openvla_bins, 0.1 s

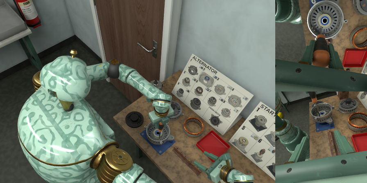R 292 307 1088, -56 -22 80, 76 -53 39, 60. L 115 166 1200, 4 60 80, 90 -37 23, 29. Base. Camera 1283, -3 -60 -80

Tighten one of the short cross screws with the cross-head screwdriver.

128 128 128 128 128 128 138 128 128 128 129 146 151 0 128 128 128
